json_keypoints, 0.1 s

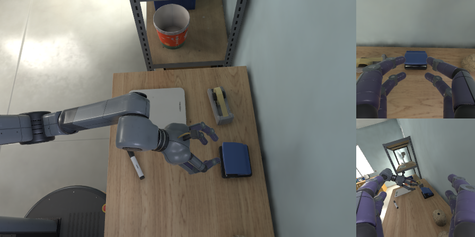R 691 -126 360, 17 98 -7, 95 -19 -26, 151, tips 22 -87 176, 22 87 176, -22 87 176, -22 -87 176. L 691 255 159, 74 0 -67, 0 -100 0, 48, tips 22 34 176, 22 -34 176, -22 -34 176, -22 34 176. Camera 613 35 955, -1 38 -92, 100 -4 -3
{"right": {"points": [670.2, -243.5, 367.9, 609.9, -109.8, 382.0, 772.1, -141.6, 337.1], "thumb": [22.1, -87.4, 176.0], "index": [22.1, 87.2, 176.1], "middle": [-22.1, 87.2, 176.1], "ring": [-22.1, -87.2, 176.1]}, "left": {"points": [602.1, 254.7, 239.9, 690.6, 220.8, 158.8, 690.8, 289.0, 159.1], "thumb": [22.1, 33.9, 175.9], "index": [22.1, -33.6, 176.1], "middle": [-22.1, -33.6, 176.1], "ring": [-22.1, 33.5, 176.1]}}

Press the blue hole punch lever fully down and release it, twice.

{"right": {"points": [670.3, -243.3, 367.9, 610.0, -109.5, 382.0, 772.2, -141.3, 337.1]}, "left": {"points": [602.4, 255.4, 239.3, 690.8, 221.0, 158.2, 691.0, 289.9, 158.5], "thumb": [22.1, 34.6, 176.3], "index": [22.1, -34.0, 176.2], "middle": [-22.1, -34.0, 176.2], "ring": [-22.1, 33.9, 176.2]}}
